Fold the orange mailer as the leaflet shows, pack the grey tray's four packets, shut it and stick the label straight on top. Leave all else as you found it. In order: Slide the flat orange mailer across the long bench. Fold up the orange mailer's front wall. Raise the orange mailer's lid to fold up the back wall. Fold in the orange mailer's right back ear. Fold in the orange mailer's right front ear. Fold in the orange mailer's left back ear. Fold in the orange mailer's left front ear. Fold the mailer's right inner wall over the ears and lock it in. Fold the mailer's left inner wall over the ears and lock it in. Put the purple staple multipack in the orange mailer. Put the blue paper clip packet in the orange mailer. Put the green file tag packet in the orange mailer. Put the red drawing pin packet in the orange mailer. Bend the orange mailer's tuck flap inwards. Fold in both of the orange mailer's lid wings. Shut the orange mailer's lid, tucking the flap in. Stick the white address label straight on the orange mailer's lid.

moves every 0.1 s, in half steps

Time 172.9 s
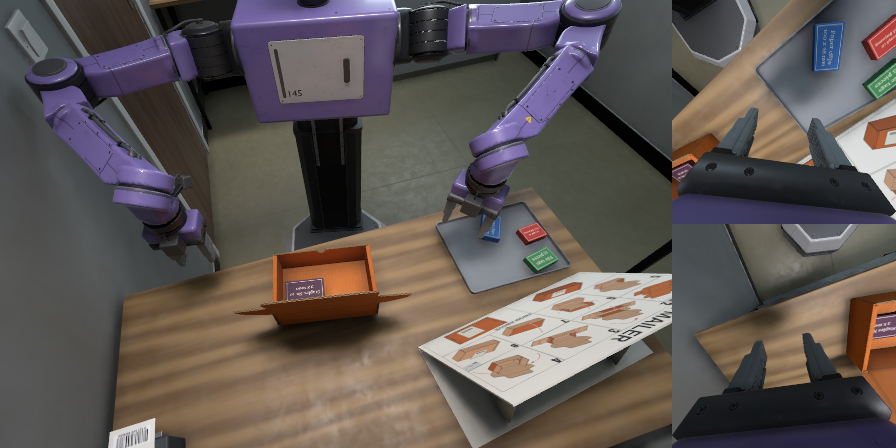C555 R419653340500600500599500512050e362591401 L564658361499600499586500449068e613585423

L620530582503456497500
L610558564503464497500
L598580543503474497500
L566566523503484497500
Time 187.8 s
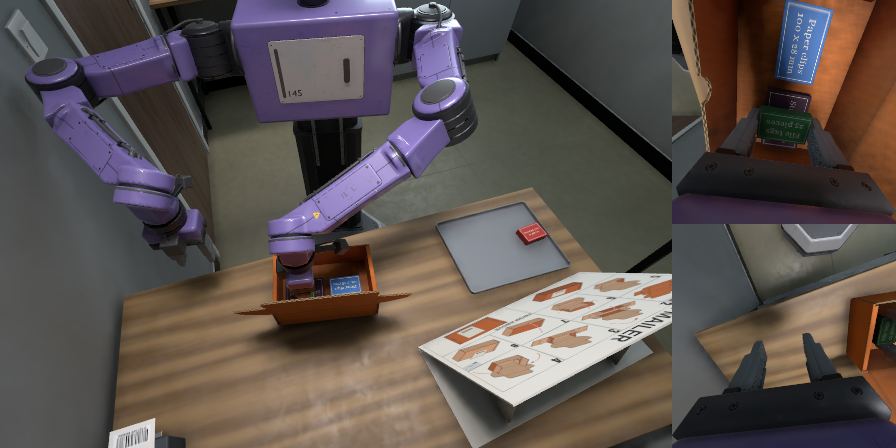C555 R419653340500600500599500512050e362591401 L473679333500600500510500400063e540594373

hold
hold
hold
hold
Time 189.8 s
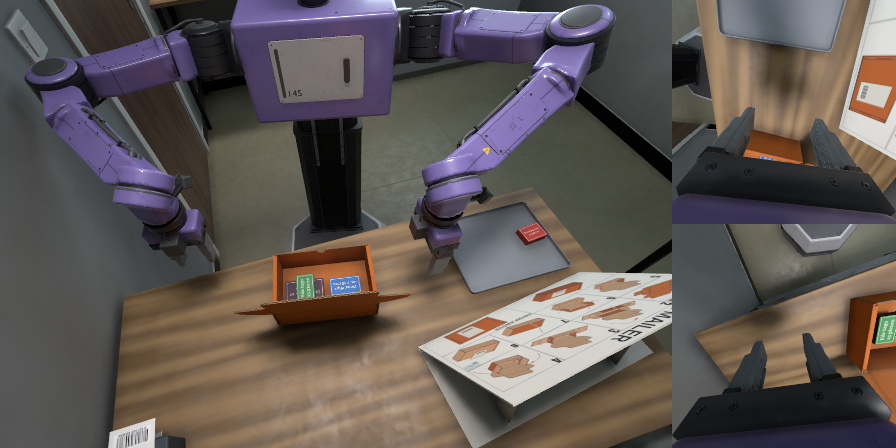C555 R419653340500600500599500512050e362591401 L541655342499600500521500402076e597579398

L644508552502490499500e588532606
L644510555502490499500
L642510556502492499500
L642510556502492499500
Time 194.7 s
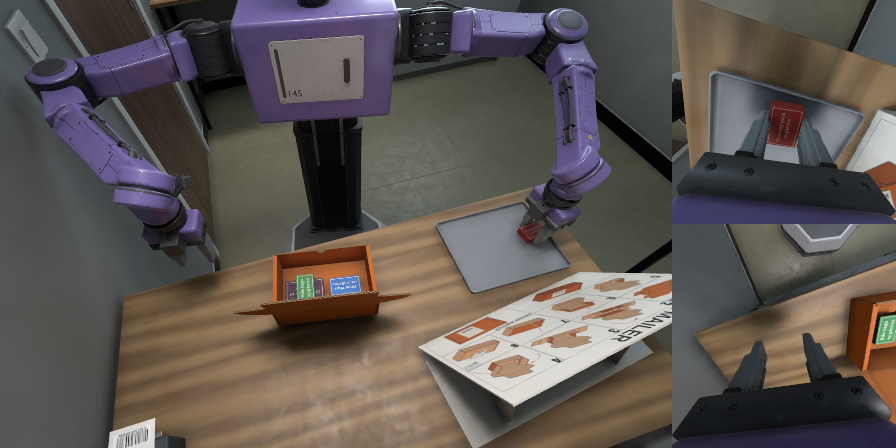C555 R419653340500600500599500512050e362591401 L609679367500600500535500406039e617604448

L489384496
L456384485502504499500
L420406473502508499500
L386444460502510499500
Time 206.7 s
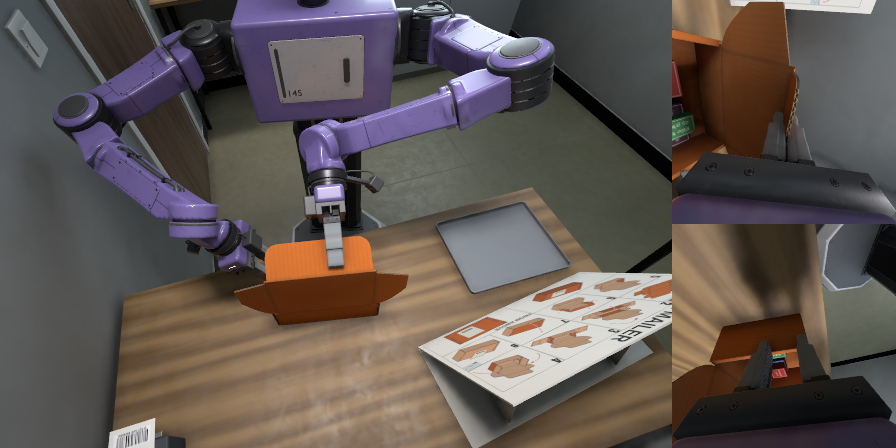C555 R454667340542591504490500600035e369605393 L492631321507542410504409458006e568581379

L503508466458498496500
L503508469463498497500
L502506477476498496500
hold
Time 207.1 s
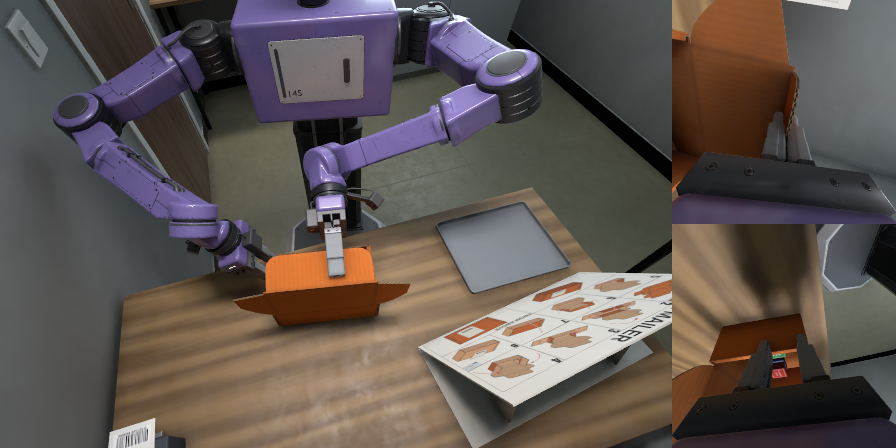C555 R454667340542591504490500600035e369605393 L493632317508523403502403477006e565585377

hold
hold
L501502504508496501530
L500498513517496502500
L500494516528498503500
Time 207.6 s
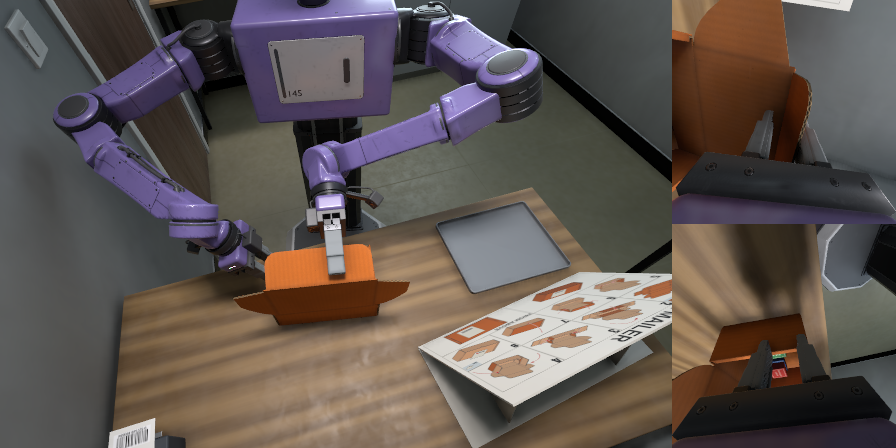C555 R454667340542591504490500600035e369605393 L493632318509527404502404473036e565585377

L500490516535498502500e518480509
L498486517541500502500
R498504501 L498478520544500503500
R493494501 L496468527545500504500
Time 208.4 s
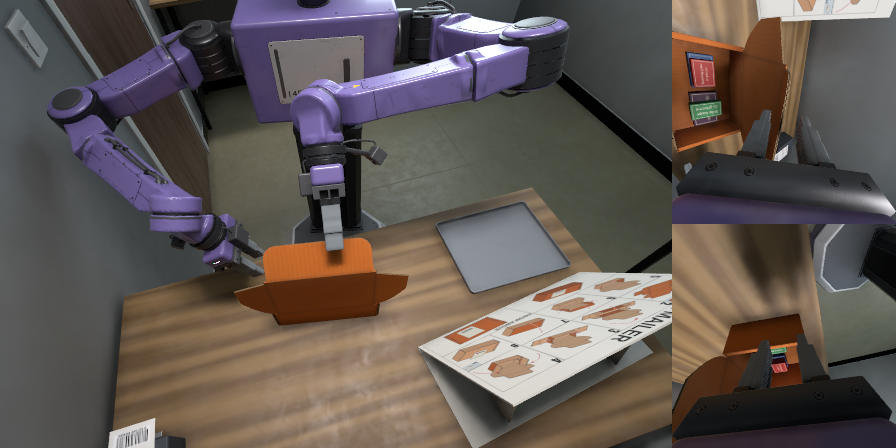C555 R447659339542591504490500600035e365603396 L492621327506572431507430429036e571574382

R413388471 L583468522545506523500e602518545
R439382449504500499500 L618484517546506530500e625540560
R470382429 L631494511545506533500e620548569
R498394410504500499500 L629506502545506533500e601550569
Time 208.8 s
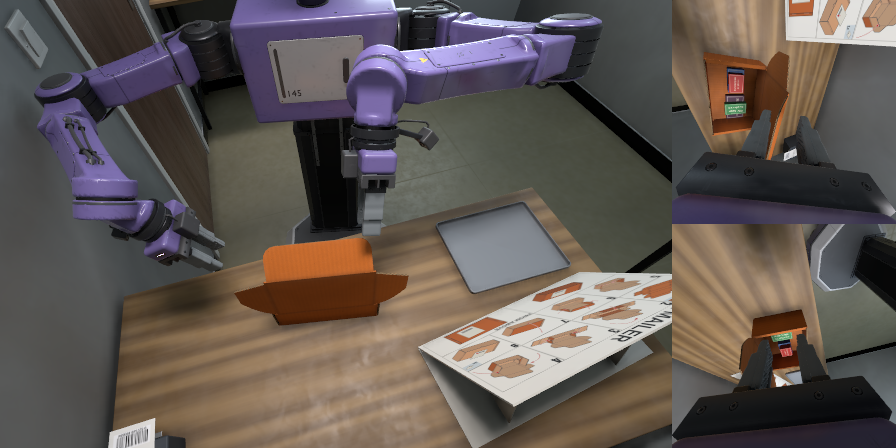C555 R435638331543590506491498600035e364596397 L509616331491588453513454412036e590579392

R519416401 L620520491545506533500e579550561
R550466401504500499500 L600542474545506533500e549550537
R574512410503502500500 L575558459544506531500e516546507
R564530439 L521572441545508533500
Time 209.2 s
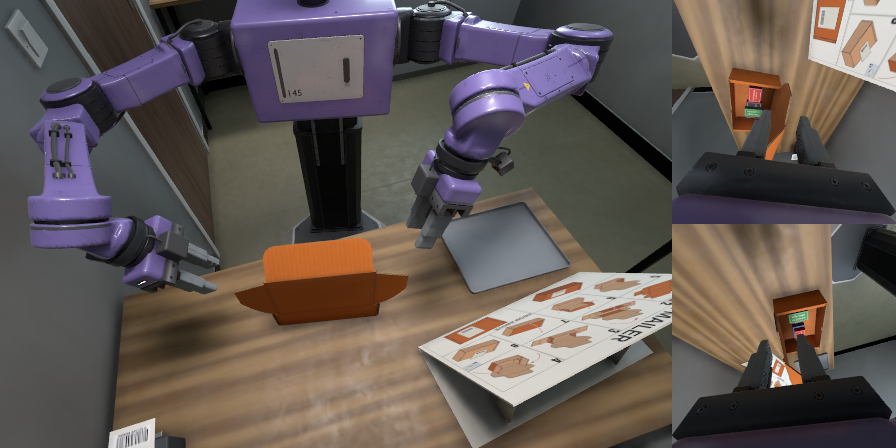C555 R442629314543590509490495599035e379592383 L528622327470593479516484403036e600588399

R534520469 L475570435543508530500
L459550454529504520500
L471522480
L489504499501500502500
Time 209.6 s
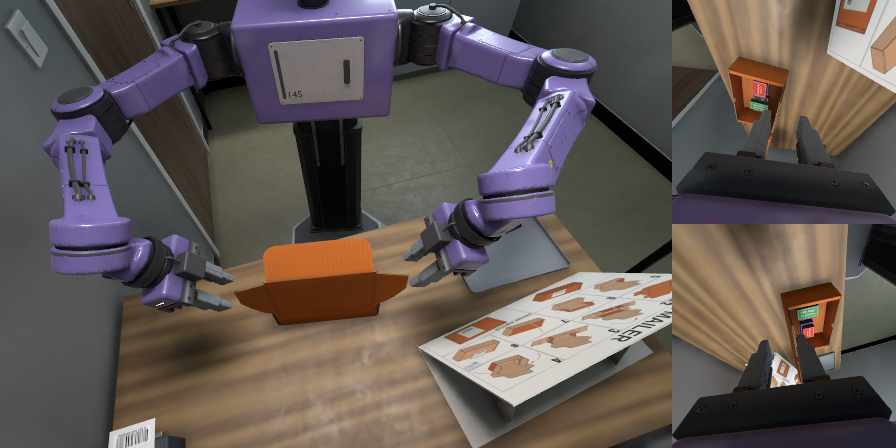C555 R446632310543590509491495599035e384593380 L524631318456590500513506401036e592592390

R503498503500500500500
hold
R502502499
hold
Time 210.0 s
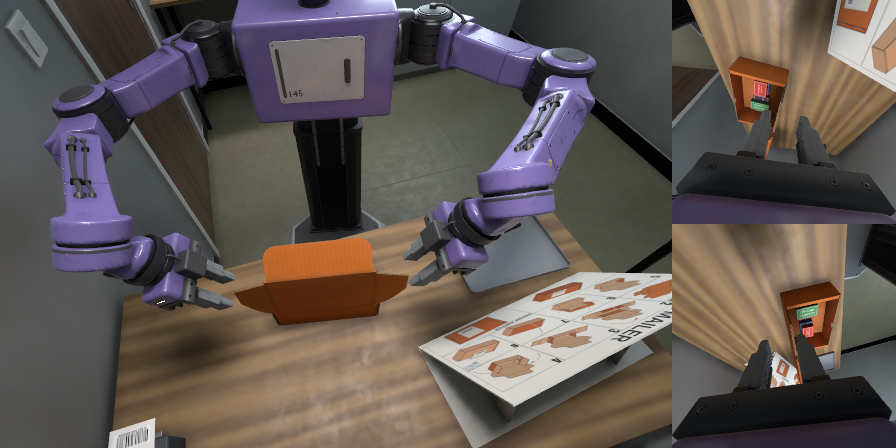C555 R447631310543590509491495599035e384593379 L525631319456590499513505401036e592592390

hold
L498498501
L500498500
L500498500
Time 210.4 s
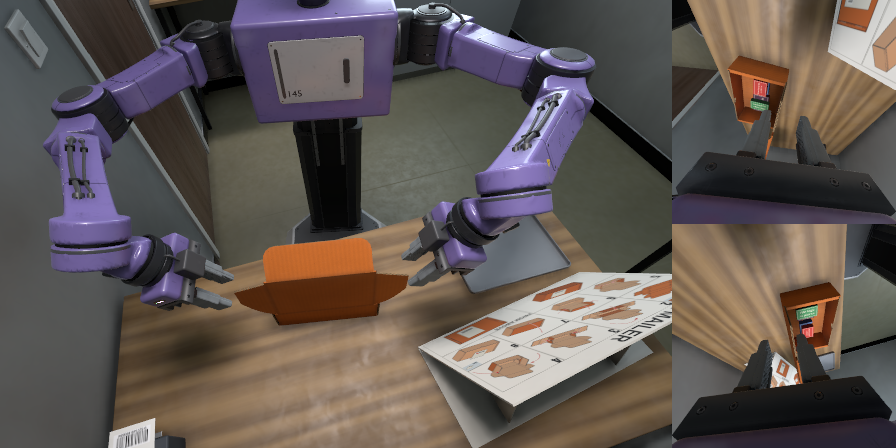C555 R446631311543590509491495599035e384593380 L524631319456590499513505401036e592592390

hold
hold
hold
hold
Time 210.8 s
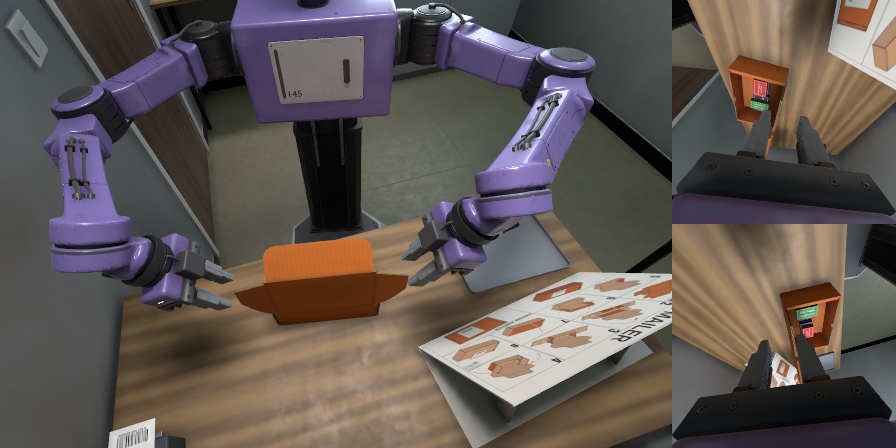C555 R446631311543590509491495599035e384593380 L524631319456590499513505401036e592592390

R504508517486500499500 L497510513486504499500
R507518533475500498500 L491520523475510498500
R514532533475500498500 L482534522476510499500
R519540520e477512516 L476540512e507526505
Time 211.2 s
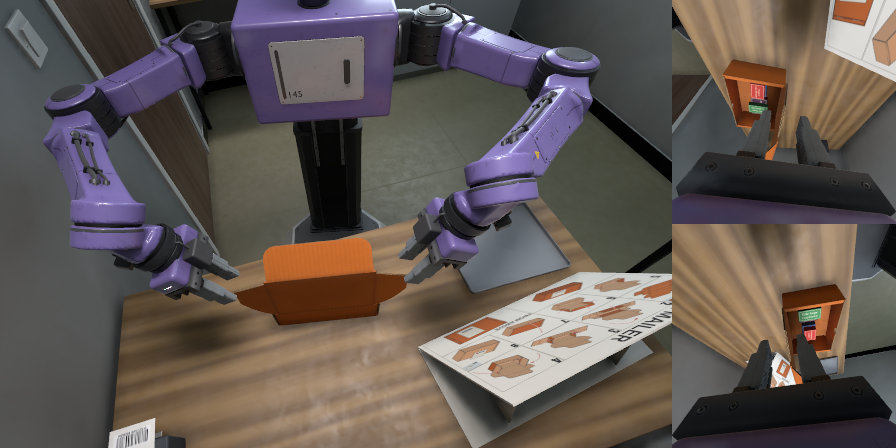C555 R447634315544590498491506599035e377595385 L523634321457590491509494401036e596594394

R524548504e502522496 L477550498
R525548495 L480548491
R516532494 L488534492
R507512499
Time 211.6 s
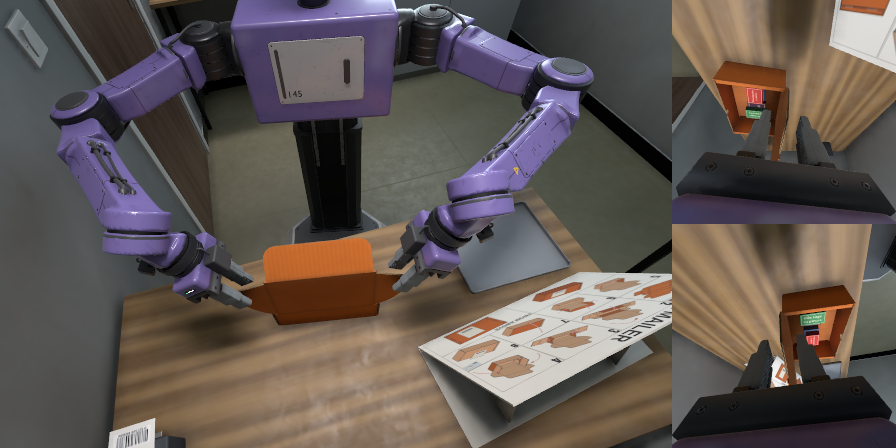C555 R452642315544590497491507599035e377598384 L519642320457590490508493401036e594598392

hold
hold
hold
hold
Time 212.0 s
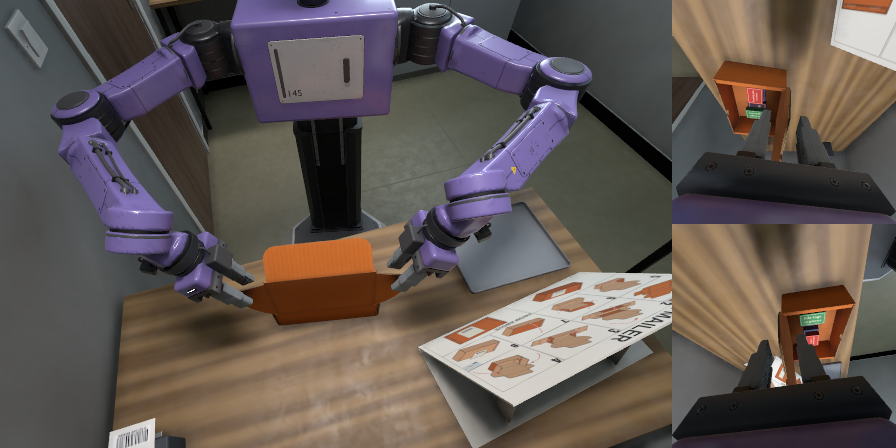C555 R452642315544590497491508599035e377598384 L519642321457590490508493401036e594598392

hold
hold
L501500502
L503500500
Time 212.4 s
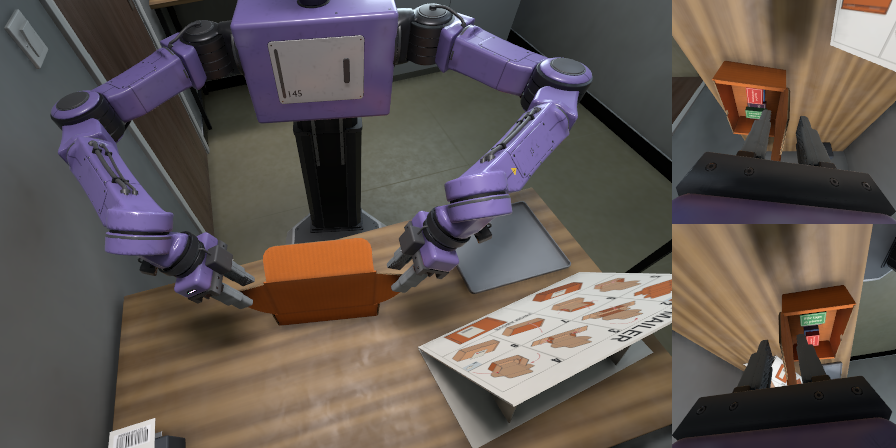C555 R452643315544590497491508599035e377598384 L519642321457590490508493401036e594598392

hold
hold
L500500500
hold
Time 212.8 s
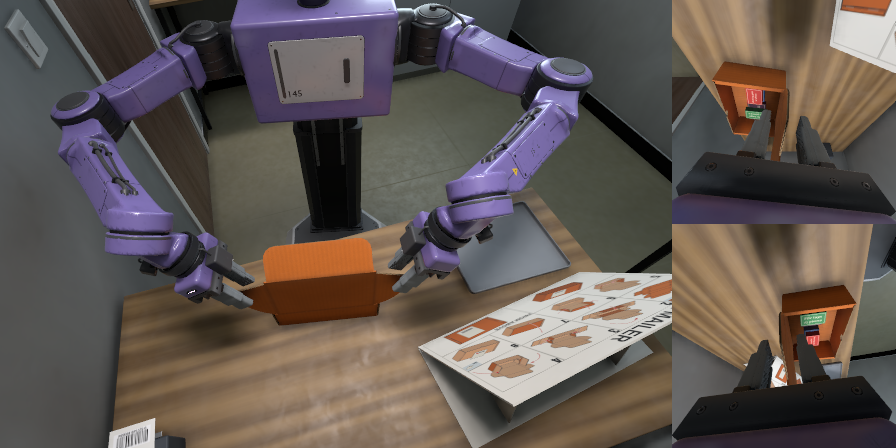C555 R452643315544590497491508599035e377598384 L519643321457590490508493401036e594598392

R500498500500500500465 L500500500500500500464
hold
R500500500
hold
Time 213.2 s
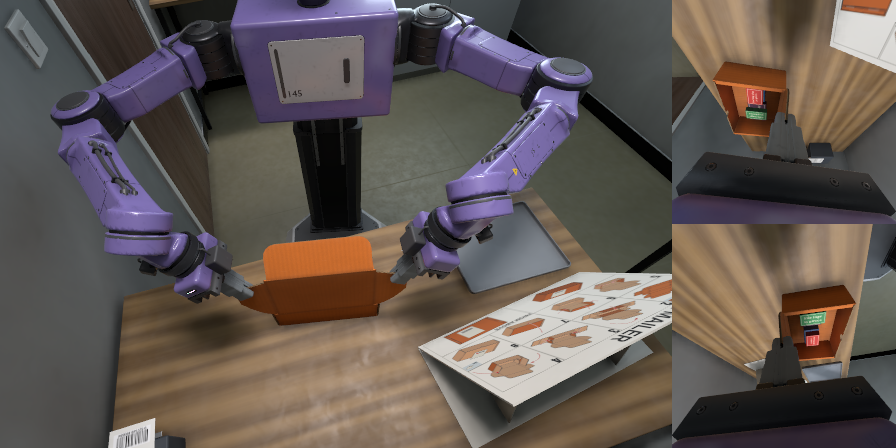C555 R452642315544590497492507599002e377598384 L519643321457590490508493401002e594598392

R500500500500508500500 L500500500500492500500
R500500500502522499500 L498500501498476501500
R501500502500536497500 L497500500500464503500
R501500502500542497500 L497500500500458503500
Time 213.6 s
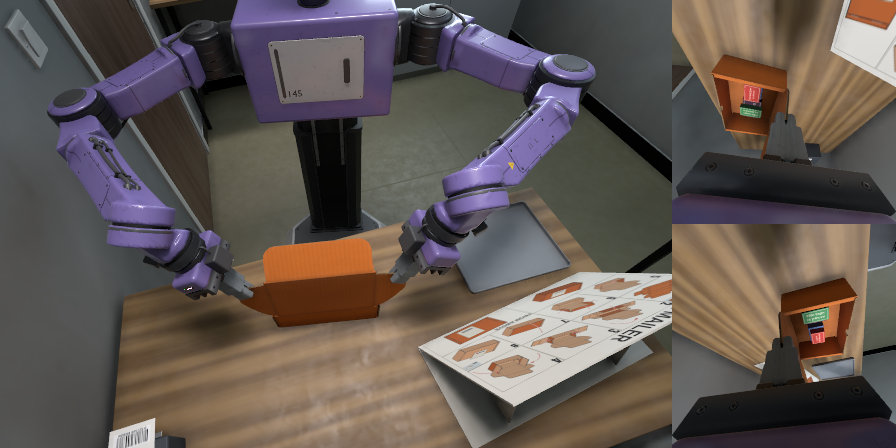C555 R452642315544589491507507600002e376597385 L519643321458589484523493403002e596597394

R503500503500544497500 L496500498500456503500
R503500500500544497500e485498513 L494500499500456503500
R506500501500544497500 L494498499500456503500e505490506
R506500501500544497500 L493498498500456503500
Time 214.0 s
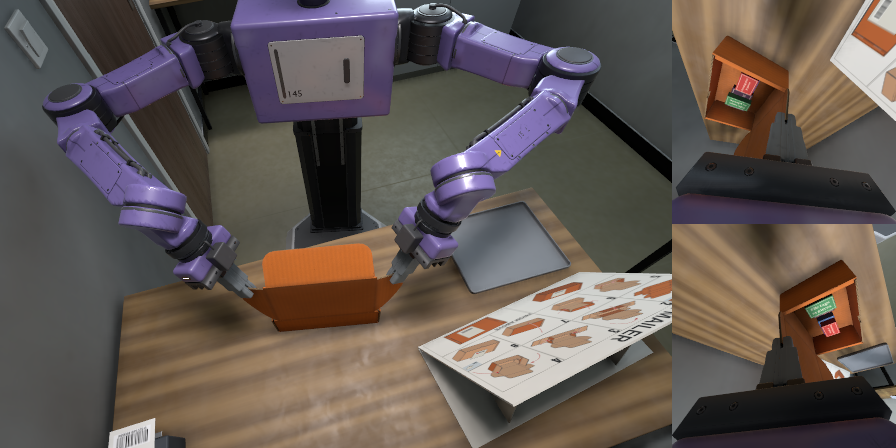C555 R452643315542588479534507594002e372597388 L518643321462588472549494413002e598595396

R507500499500544497500 L493500498500456503500
R506498498500544497500 L490498498500456503500e499488498
R509500498500544497500 L490500498500456503500e495494494
R509500498500544497500 L490500498500456503500
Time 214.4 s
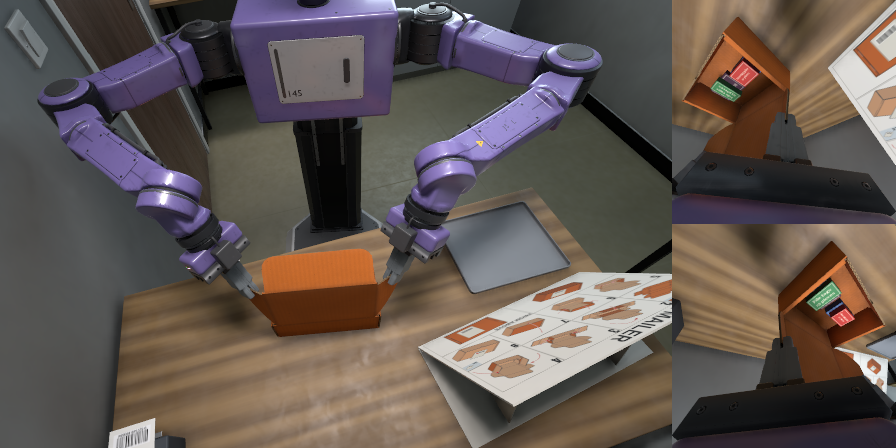C555 R453642315537588469556506583002e372594389 L517642320468587463569494427002e597594395

R510502500500544497500 L489502496500456503500
R510502497500544497500e509490492 L488500495500456503500
R512500495500544497500e515490487 L488500495500456503500
R512500495500544497500e518490485 L489500493500456503500
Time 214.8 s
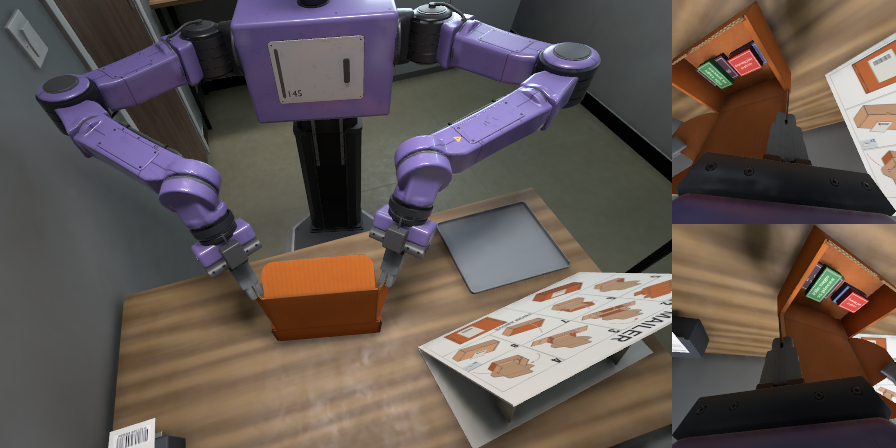C555 R455643314529587460577504564002e373592388 L515643319478587456586496449002e595592393

R513500494500544497500e520488483 L488500492500458503500
R513500494500544497500e522490482 L488500492500458503500
R512500493500544497500 L487500490500456503500
R514500491499544496500 L485498489500456503500
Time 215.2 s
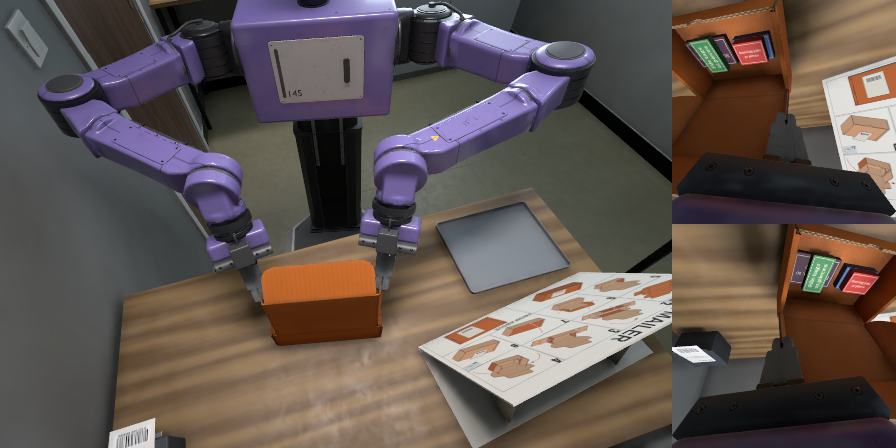C555 R458643313517587453593502537002e377590384 L512643317491586451598498478002e589589389

R512500490499544496500 L485500489500456503500
R514500489500544497500 L487500487500456503500
R514498489500544497500 L487500487500456503500
R514500489500544497500e543486477 L489500486501456504500e454488476
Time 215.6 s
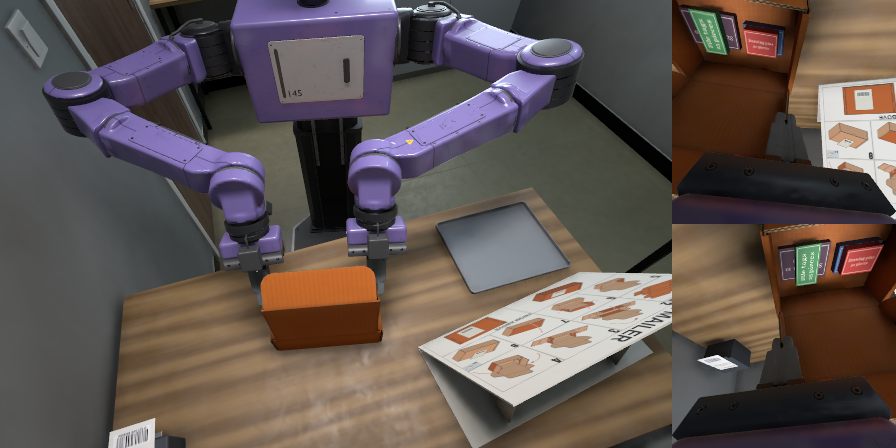C555 R461643311505587450599500510002e384586380 L509643315503586450600500506002e581585384

R509502492492536496500e528494484 L490502490493466504500
R504508502479520497500 L494508499480482501500
R498514510469506497500 L498514510469496497500
R497518515462498498500 L501516517463502497500
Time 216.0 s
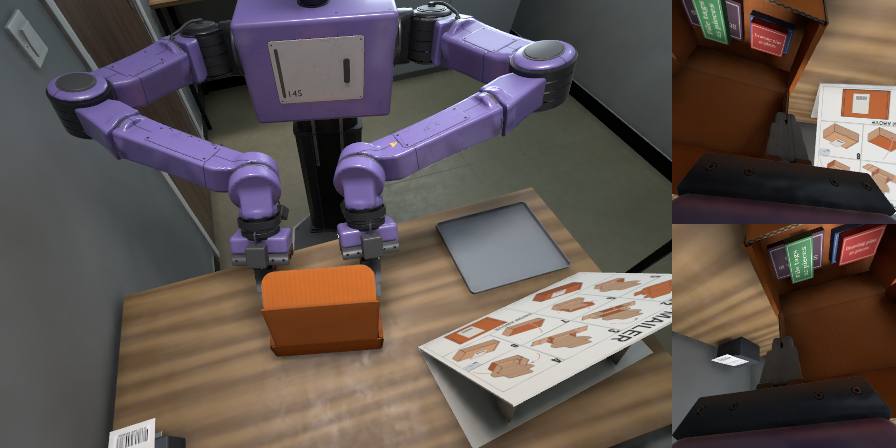C555 R462644311500580439600498499002e387586379 L508645315508579440599502516002e578584382

R497520515462498498500 L501518517463502497500
R496522514462498498500 L501522514463502497500e508524501
R496524511463498499500 L500524510463502497500
R495526509463498499500 L502526509463502497500
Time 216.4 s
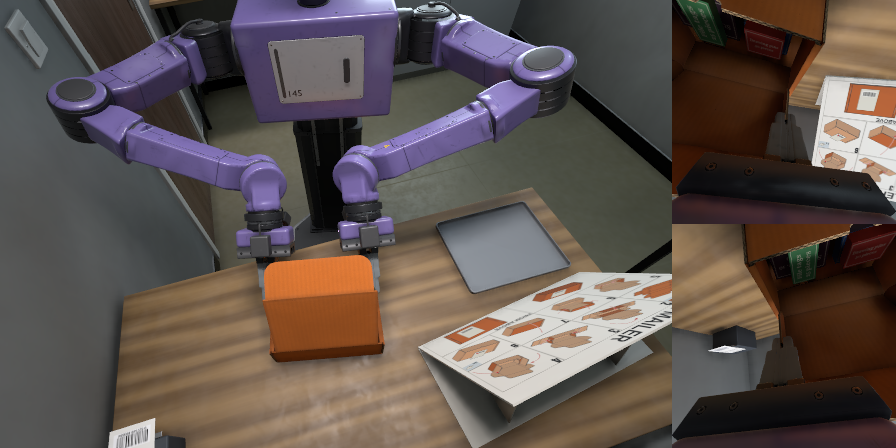C555 R461648314503563422600497501002e383590381 L508648317509563423599503514002e580588383

R496526508463498499500e491542502 L502526509463502497500
R496528508463498499500e493548501 L502528509463502497500
R496524508470498499500 L501524507471502496500
R497516505482500500500
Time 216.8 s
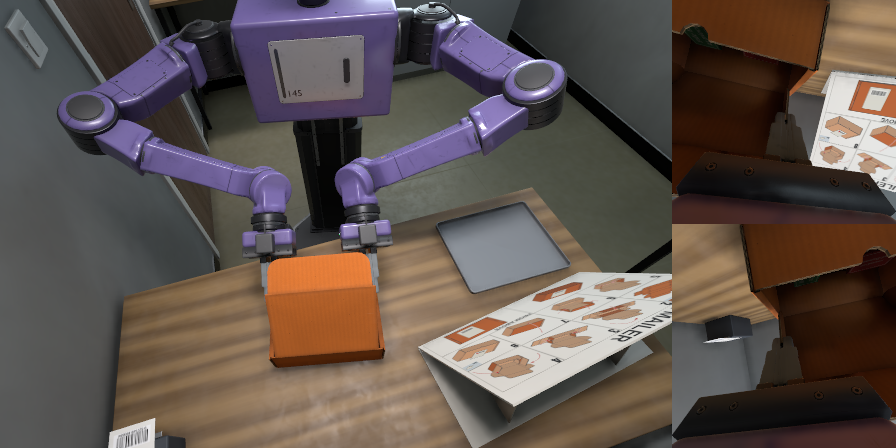C555 R461652315504545411600497503002e382597381 L508653318508545411599503511002e579593382

hold
R498502501499500498500
L501500502500498500500
hold
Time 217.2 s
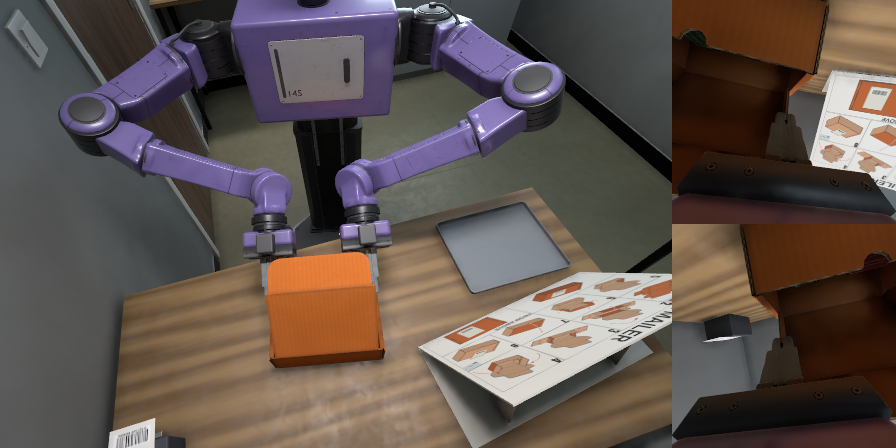C555 R461653315505544410600497504002e382598381 L508653318508544411599503511002e579594381

hold
hold
L501500502500500500540
L501500502500500500540
L501500502500500500540
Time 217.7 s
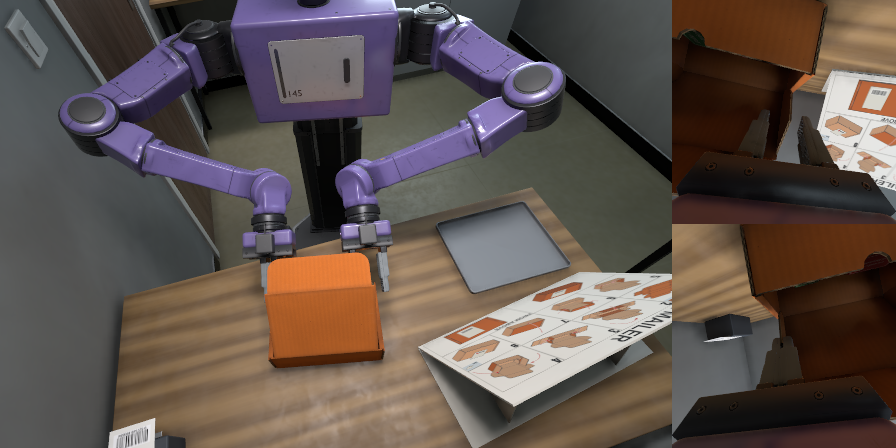C555 R460653315504544410600497503002e382598381 L508653318509544410599503511050e579594381

L500500500500498500530
hold
hold
L497494515
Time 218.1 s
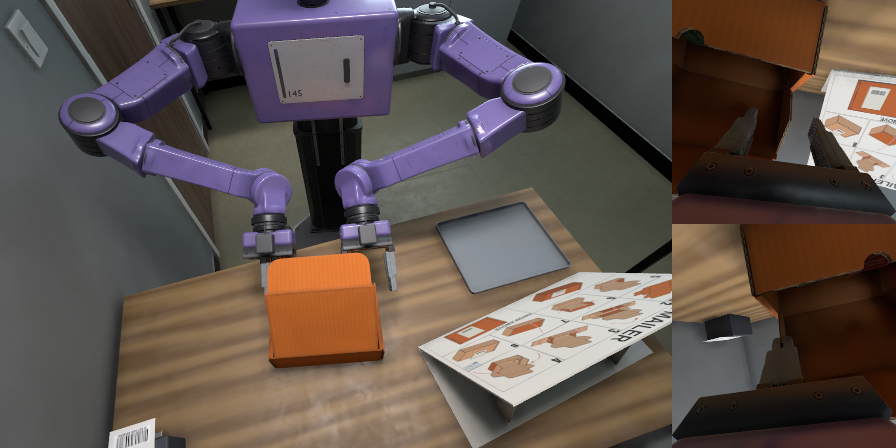C555 R461653315504544410600497503002e382598381 L508653318509544411599503512070e579594381

L495482538
L517478546504504499500
L559484534511508494500
L589490517523516486500
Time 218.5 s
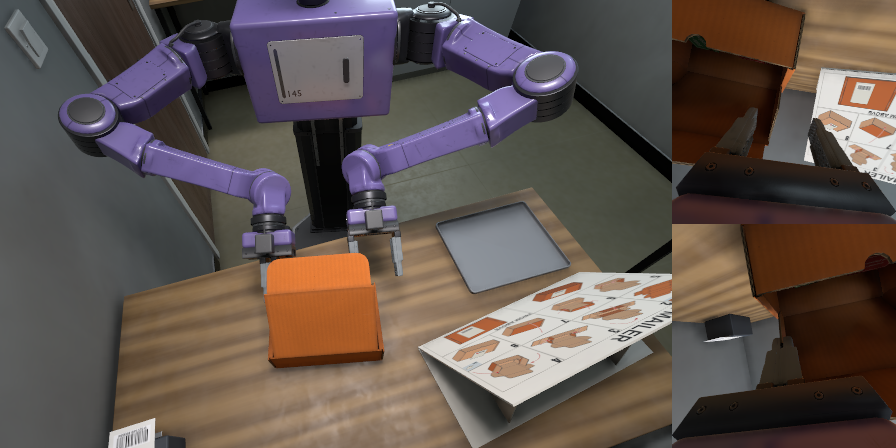C555 R460653315505544410600497504002e382598381 L514650325507547412600500509070e584591384

L591490510533526478500e595456580
L568476513540534472500
L536456522543538470500
R498500501 L509438526541540468500
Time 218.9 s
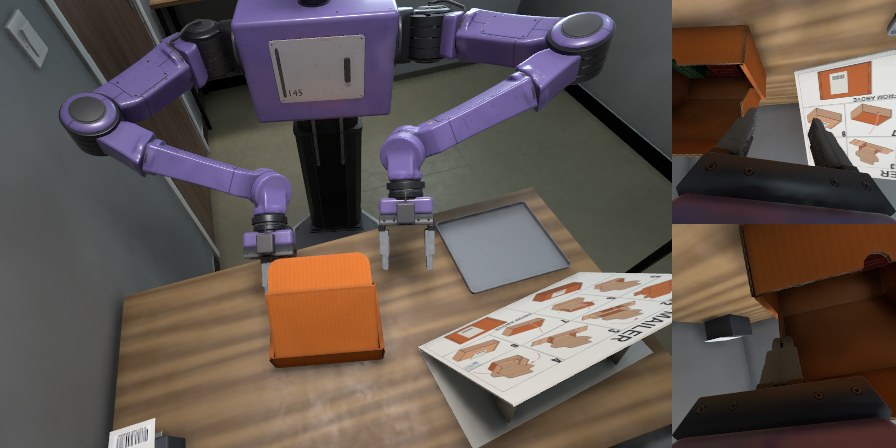C555 R461653315504544410600497504002e382598381 L525645328500567425598484486070e598583398

L488430526538544468500
L473436517536546468500
L456448503536546468500e461452481
L441460489533548468500e440462459
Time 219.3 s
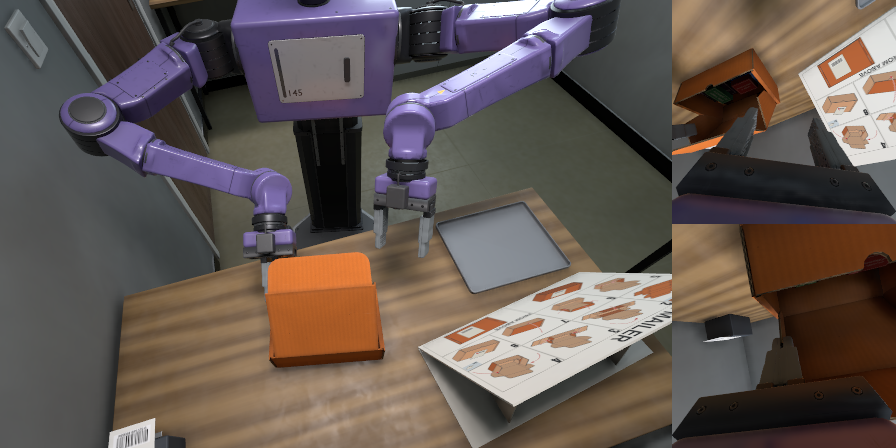C555 R461653315504544410600497503002e382598381 L520634330496582443585473455070e596572401

L431472479530550467500e428472448
L427480475526552468500e421480446
L429484473524554470500e416488445
L430484475523556471500e419496450
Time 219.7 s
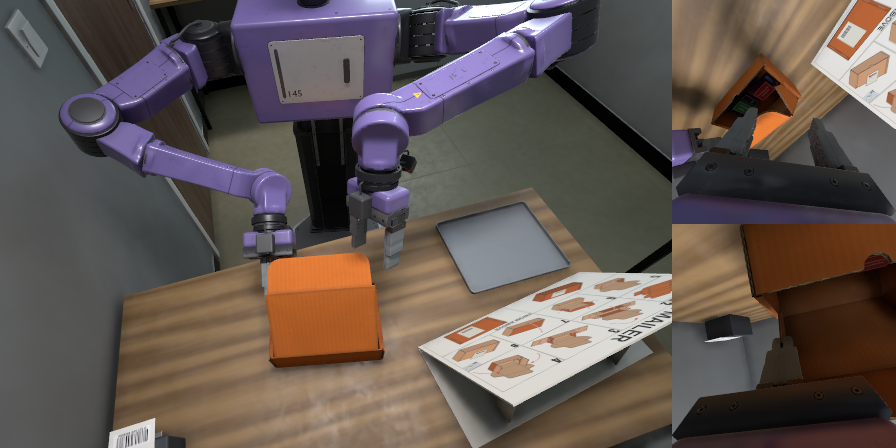C555 R461653315504544410600497503002e382598381 L507630326497591460559469426070e583568391

L433482475520556473500e419500455
L433484475518558475500e419508458
L433486475515558474500e417512462
L430500475513552479500e415520464
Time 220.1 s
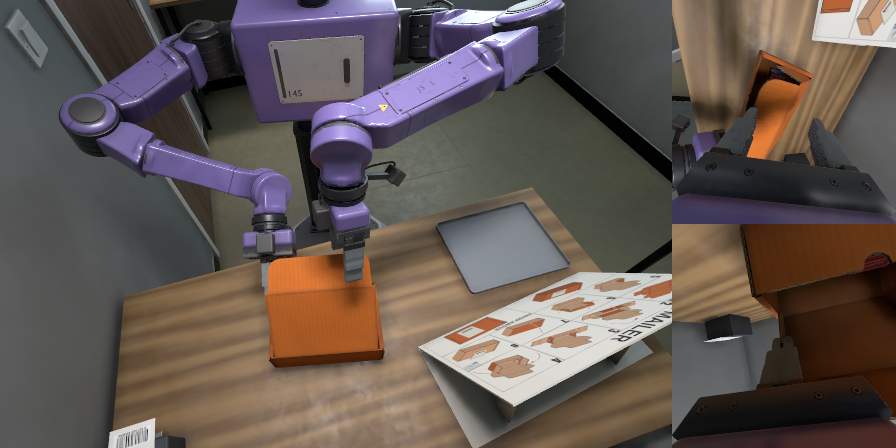C555 R461653315504544410600497503002e382598381 L497628321500595470528472408070e567569383

L423524476507542484500e412528466
L434540480505528491500
L460540486
L486526493
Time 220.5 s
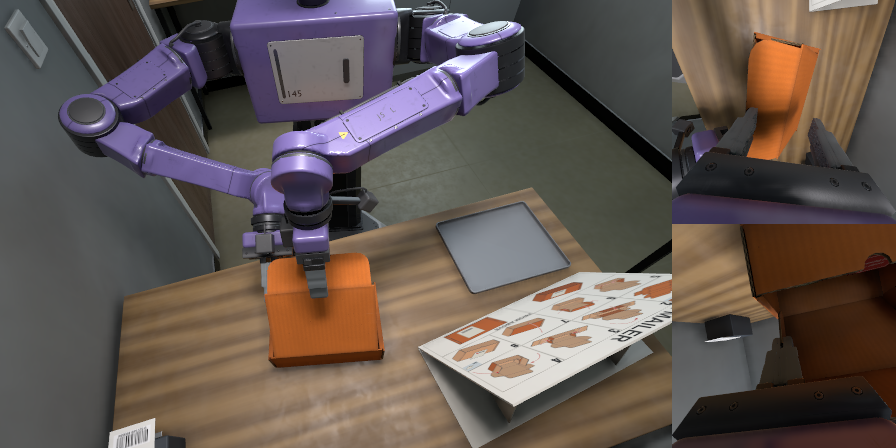C555 R460653315505544410600497504002e382598381 L485633317502597475506475403070e554574378

L500514497
hold
hold
hold
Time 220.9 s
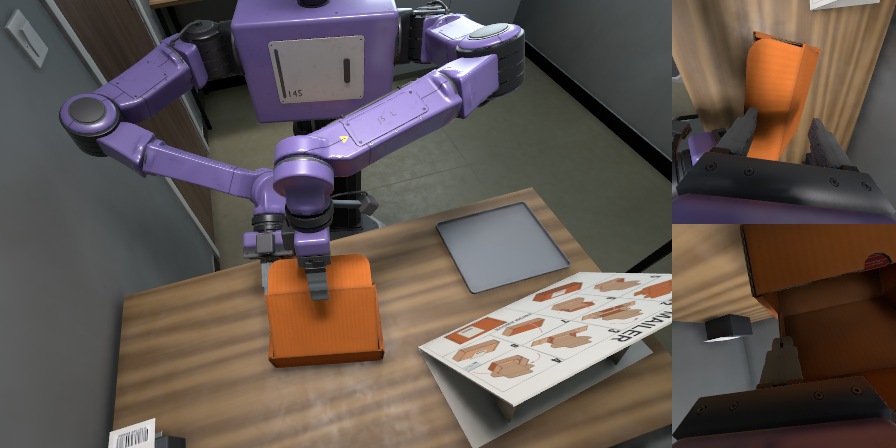C555 R461653315504544410600497503002e382598381 L485635317502597475506475403070e554574377

hold
hold
R500500500500500500540
R500500500500500500540
R500500500499500498540
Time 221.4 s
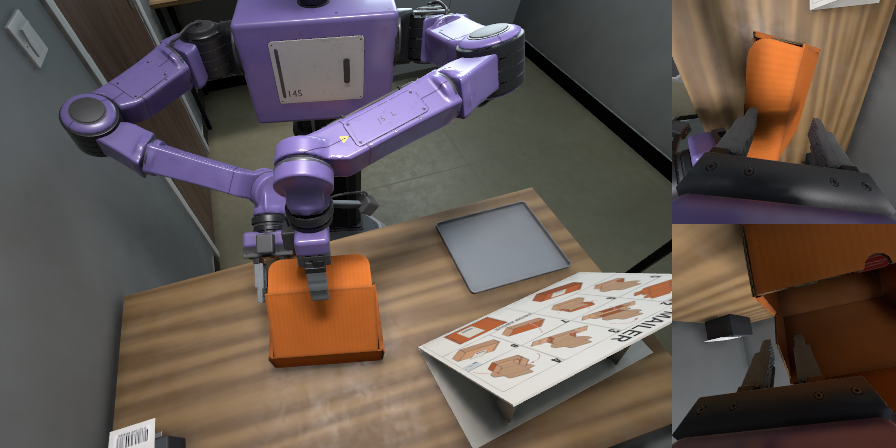C555 R461653315504544410600497503041e382598381 L485635317501597475506475403070e554574377

R500498500499500498540
R500500500500500500540
hold
hold
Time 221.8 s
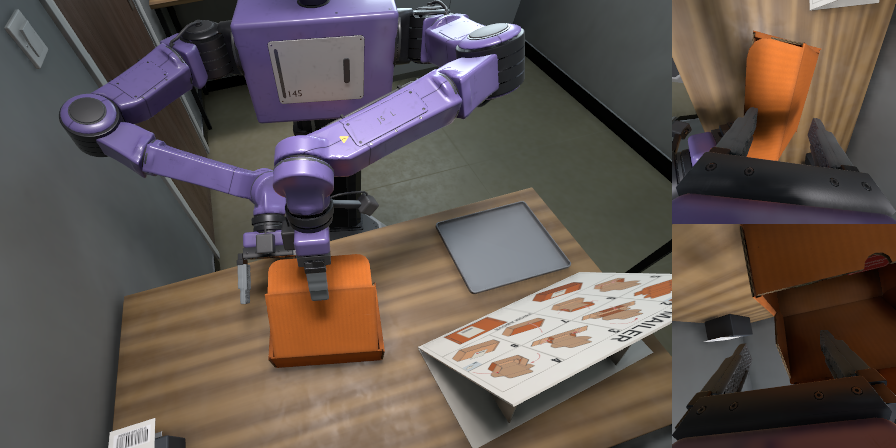C555 R461653315504544410600497503094e382598381 L485635317501597475506475403070e554574377

hold
R499492514
R499482537
R485478544508498504500
R459484529520496512500
